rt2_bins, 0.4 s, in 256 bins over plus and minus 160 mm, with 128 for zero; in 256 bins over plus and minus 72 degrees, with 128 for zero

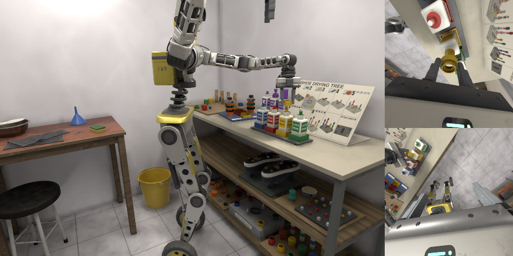R 406 -225 1345, 0 0 -100, 0 -100 0, 110. L 545 19 970, 1 -21 -98, 100 2 0, 40. Base. Camera 281 -1269 1231, -17 94 -30, 99 17 -4

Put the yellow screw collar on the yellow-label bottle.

0 128 128 128 128 128 128 0 128 128 103 128 128 128 176 128 128 128
